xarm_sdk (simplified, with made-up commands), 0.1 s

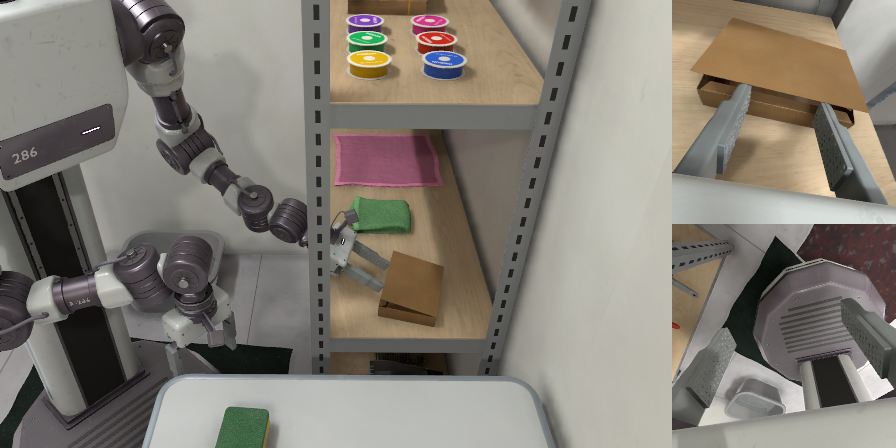R 309 69 29, 0 0 -100, 0 -100 0, 104. L 415 452 43, 77 41 -48, 47 -88 0, 60. Camera 963 -310 872, -53 60 -60, 74 67 1
right.set_servo_cartesian([308.9, 69.3, 29.0, 179.9, 0.1, 0.0])
right.set_gripper_position(850)
left.set_servo_cartesian([415.3, 452.4, 42.5, 179.8, -61.3, 28.2])
left.set_gripper_position(489)

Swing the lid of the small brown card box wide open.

right.set_servo_cartesian([309.0, 69.4, 29.0, 179.9, 0.0, 0.0])
left.set_servo_cartesian([422.7, 456.4, 52.0, 180.2, -65.0, 28.2])
